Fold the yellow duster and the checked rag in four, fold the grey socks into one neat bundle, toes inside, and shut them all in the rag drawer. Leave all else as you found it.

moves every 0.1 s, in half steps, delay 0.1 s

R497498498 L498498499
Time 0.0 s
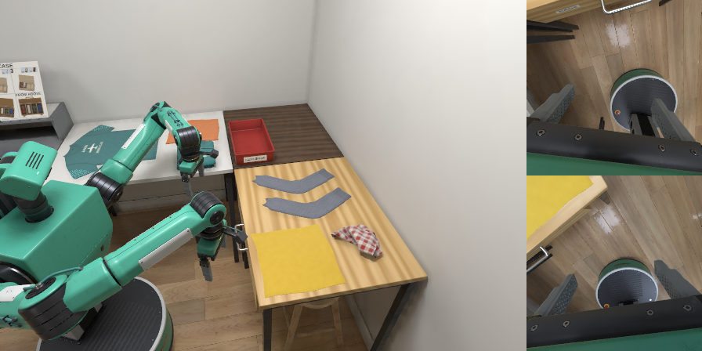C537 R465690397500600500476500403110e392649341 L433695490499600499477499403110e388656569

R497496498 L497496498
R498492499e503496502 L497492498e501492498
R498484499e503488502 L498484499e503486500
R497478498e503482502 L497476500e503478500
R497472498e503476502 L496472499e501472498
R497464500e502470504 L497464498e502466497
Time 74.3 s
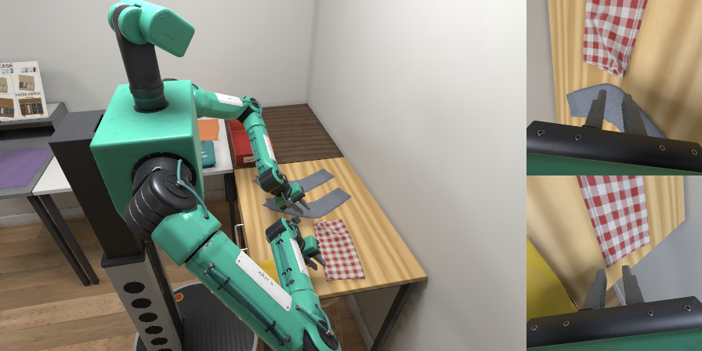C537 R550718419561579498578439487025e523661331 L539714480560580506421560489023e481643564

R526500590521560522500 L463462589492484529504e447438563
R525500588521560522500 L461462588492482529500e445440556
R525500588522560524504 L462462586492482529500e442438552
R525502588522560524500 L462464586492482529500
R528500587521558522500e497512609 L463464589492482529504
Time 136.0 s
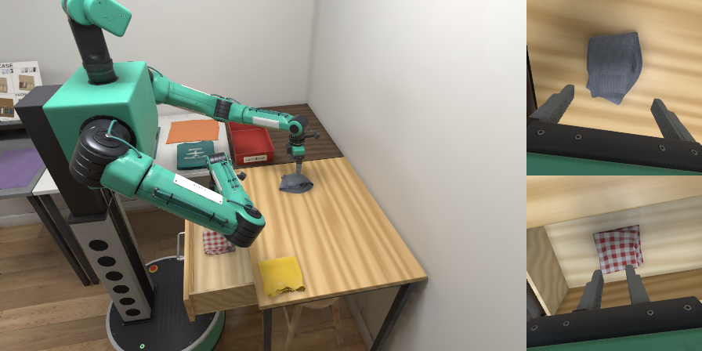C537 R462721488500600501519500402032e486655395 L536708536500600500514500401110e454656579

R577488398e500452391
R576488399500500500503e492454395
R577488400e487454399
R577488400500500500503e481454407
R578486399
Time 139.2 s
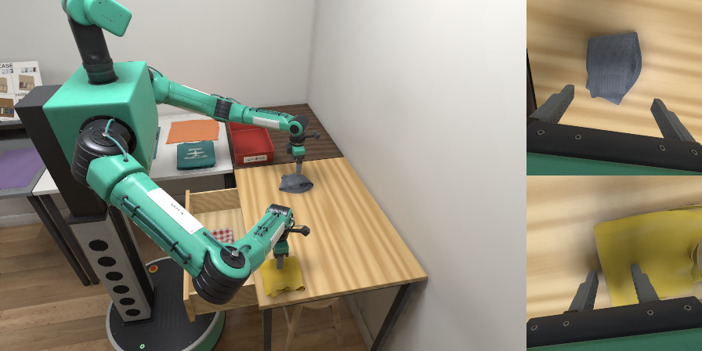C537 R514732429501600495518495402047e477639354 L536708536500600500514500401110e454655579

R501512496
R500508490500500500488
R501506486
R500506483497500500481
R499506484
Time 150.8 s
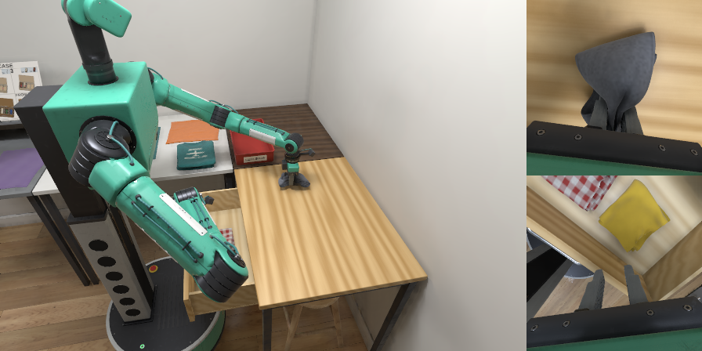C537 R437726445500600500587500451029e475654362 L531727536500600500507500400016e449662578

L481452496
L490476497
L496492499
hold
hold
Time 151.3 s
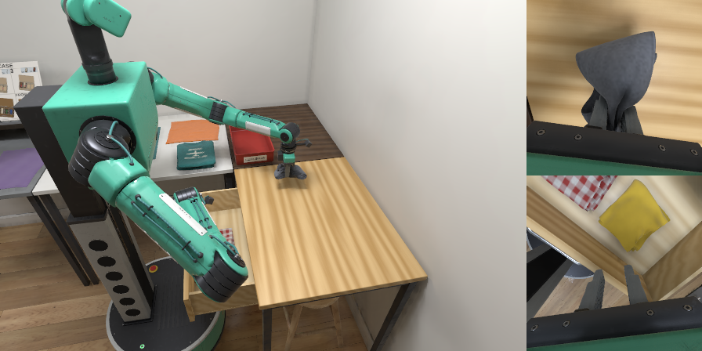C537 R437726445500600500587500451029e475654362 L527716535499600500507500400016e447660582

hold
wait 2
L475498494501500498500
L449500488501498498500
L414502482
L386504474500496500500e440522538
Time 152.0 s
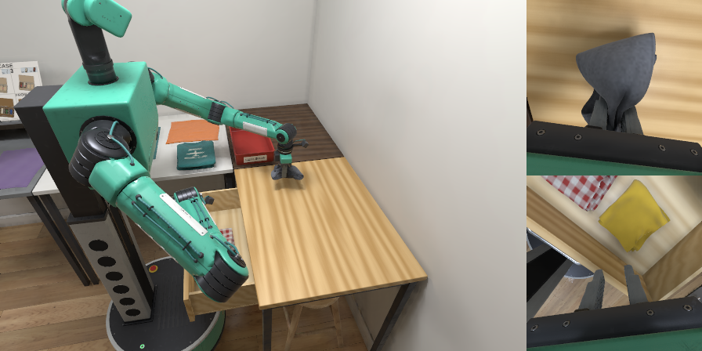C537 R437726445500600500587500451029e475654362 L522716534500600500508500400016e444662585

L372506472500494500500e435520539
L371506471500494500500
L369506469500494500500
L369506469500494503500
L369506469500494503500
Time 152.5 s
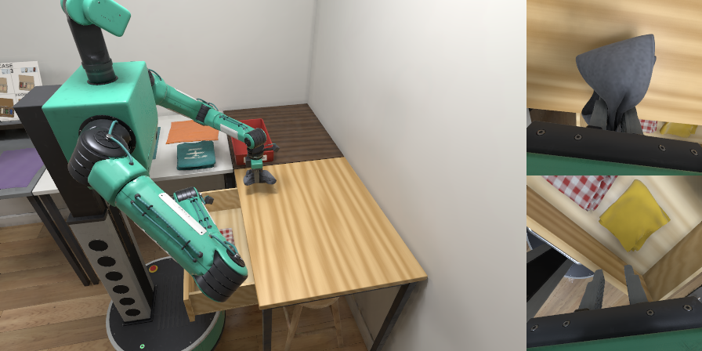C537 R437725445500600500587500451029e475654362 L489718526501600500512500401016e426668595

L369508469500496500500
L375518471500496500500e441516514
L387532475500496500500e444516509
L411562480500496500500e446522500
L433592486e450524494
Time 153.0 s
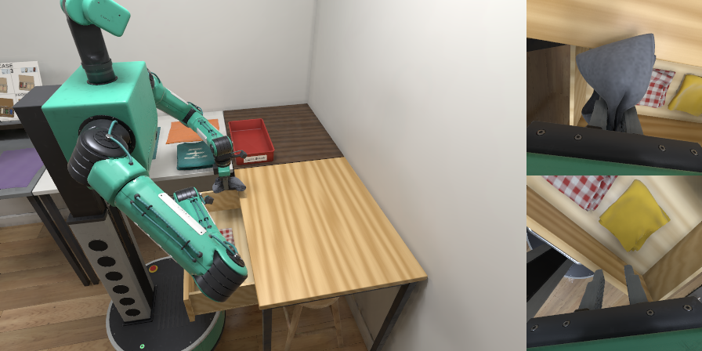C537 R437725445500600500587500451029e475654362 L452724518501600500517500401016e406674598

L459604492e461522489
L475602497e473518486
L488596499500500500500
L496588499
L498584499
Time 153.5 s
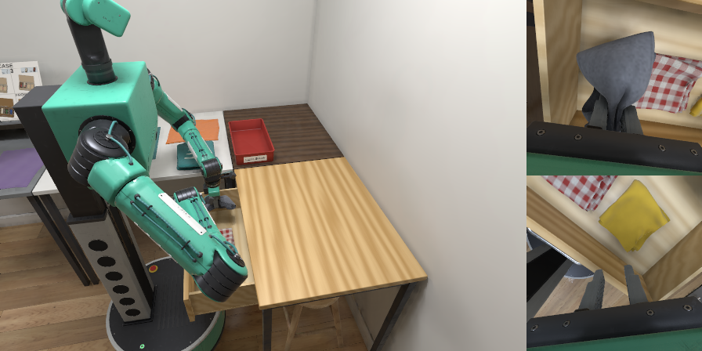C537 R437725445500600500587500451029e475654362 L445751516500600500518500402016e399680594

L497580500
L499570502
L500556500
L500542500
L498532499500500500522
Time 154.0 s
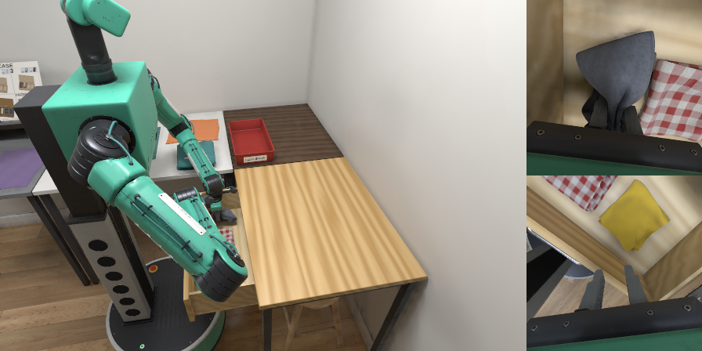C537 R437725445500600500587500451029e475654362 L444769516500600500518500402016e397684590

L498518499
L499508502500500500540
L500500500501500498531
hold
L498498499
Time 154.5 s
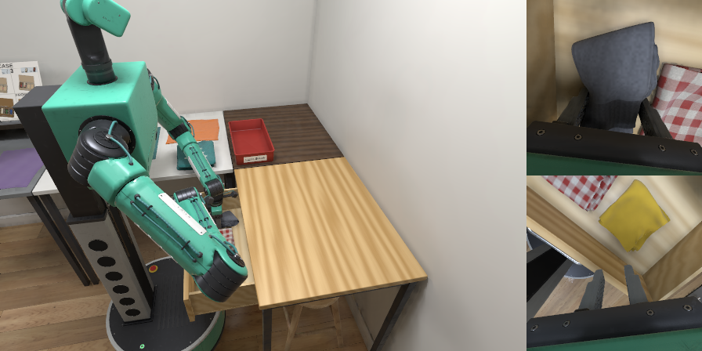C537 R437725445500600500587500451029e475654362 L445774517500600500518500402069e397685588

hold
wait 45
L498500499500500500513
hold
hold
hold
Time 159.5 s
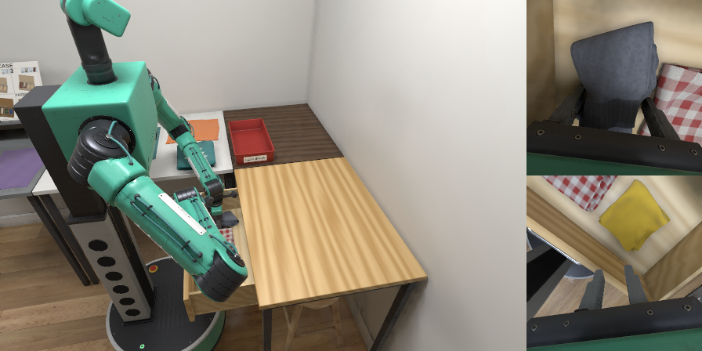C537 R437725445500600500587500451029e475654362 L445774516501600501518501402082e397685588

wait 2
L497484500e507492510
L497466500
R494500501501500498500 L500442500
R488502503501496496500 L500422500
R462508515499486487500 L500406500
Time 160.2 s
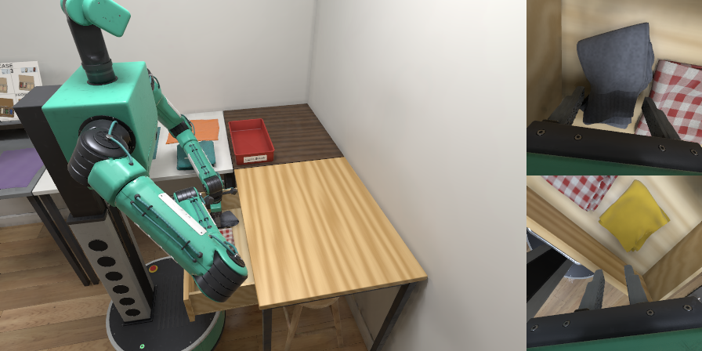C537 R437726445500600500587500451029e475654362 L444768516501600501518500402082e398683590

R434516526498474479500 L499398502
R410522536498464472500 L499390502e516474526
R397526539499460467500 L497386500e521474525
R401530542499458464500 L497388500
R415534539499460464500e451574632 L495396504
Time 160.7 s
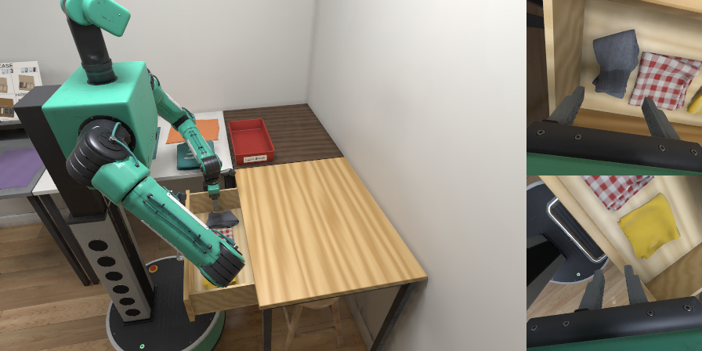C537 R416732454524597502595477478029e468677392 L444736517501600500517500402082e401676598

R443542535496466468500e452554601 L487406508
R469550529494472471500e444546553 L483416510500500500500
R484556525493476473500e439542520 L479424512
R489554522493478473500e443536508 L480430510
R494542515495482479500e458526504 L484446508
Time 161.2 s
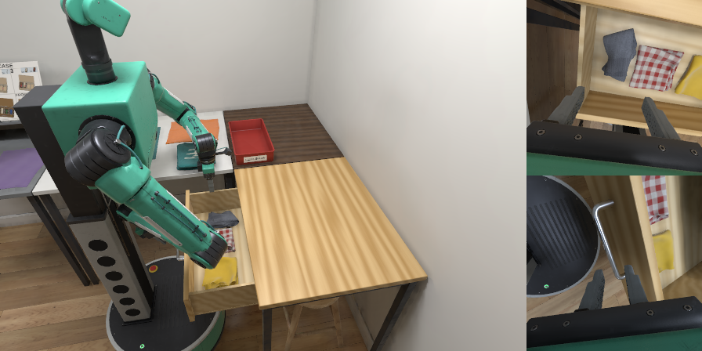C537 R405745463550586508586450506029e452690407 L441713520501600500517500402082e403670603

R495526511497488488500e474516501 L488466506
R496512505497494493500 L493484503
L498494499
R500500497
hold
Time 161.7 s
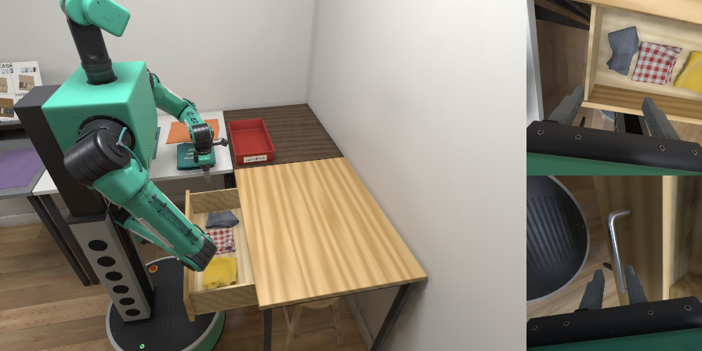C537 R404750465557582510580442514029e448692408 L439707521501600500517500402082e403670604

hold
L498498499
R500500497
hold
R500500497
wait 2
R506506499e501500488
R512514501e498500479
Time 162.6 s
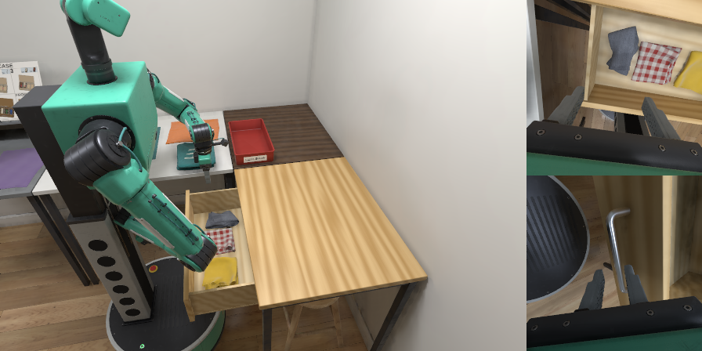C537 R404750465557582510581442514029e448692407 L439707521501600500517500402082e403669604

R519522501e495502469
R522526504e491504464
R520528502e485504462
R519528501e484504464
R512518501e486504472
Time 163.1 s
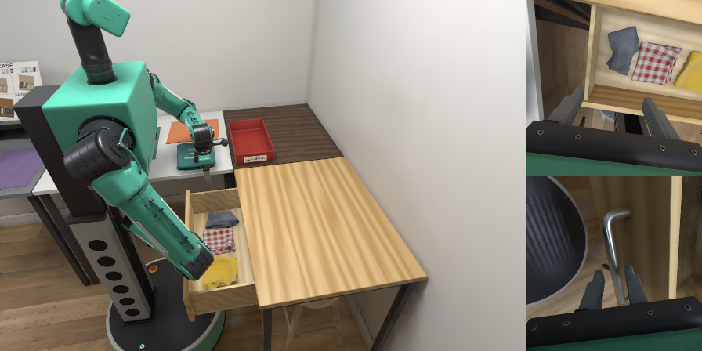C537 R410757466557582510581442514029e445693398 L439707521501600500517500402082e403669604

R504508501e488504479
R500502500
hold
hold
R498500499502500501485
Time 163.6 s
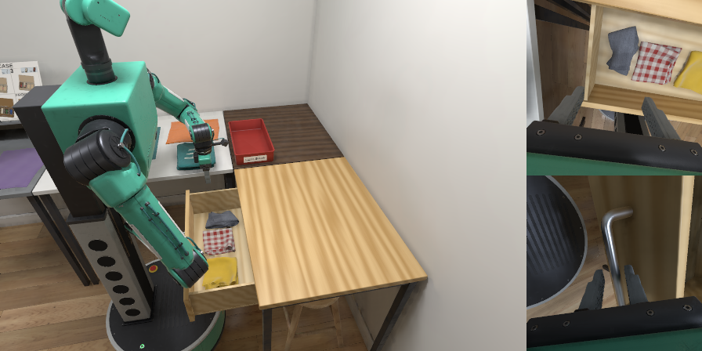C537 R411759466557582510580442514029e443694396 L439707521501600500517500402082e403669604

Re497500490
Re491502486
hold
hold
hold
